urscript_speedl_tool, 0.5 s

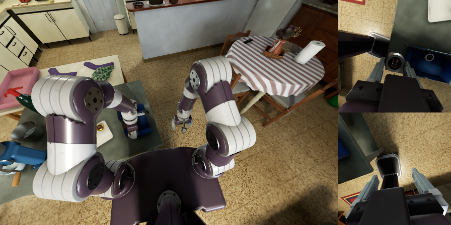R 81 690 326, 0 100 0, 99 0 17, 94. L -213 630 254, -13 98 -17, -37 11 92, 53. Base. Camera 859, 0 85 53, 100 0 0

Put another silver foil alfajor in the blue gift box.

speedl(in_tool([0.001, 0.000, 0.000, 0.00, 0.00, 0.00]), a=5) # right
rq_move(0) # right
speedl(in_tool([-0.042, 0.187, 0.129, -0.15, 0.00, 0.00]), a=5) # left
rq_move(123) # left
set_base([0.000, 0.000, 0.000])
